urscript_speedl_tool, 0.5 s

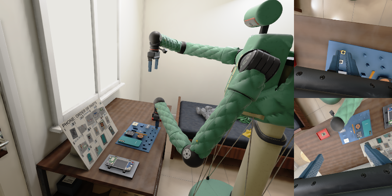R 58 216 1157, 0 100 0, -41 0 -91, 110. L 125 685 1149, 0 100 0, -33 0 -94, 17. Camera 720, 2 36 93, 100 -6 0

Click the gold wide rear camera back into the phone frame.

speedl(in_tool([0.000, -0.001, 0.000, 0.00, 0.00, 0.00]), a=5) # right
rq_move(0) # right
speedl(in_tool([-0.001, -0.001, 0.014, -0.01, 0.00, -0.02]), a=5) # left
rq_move(216) # left
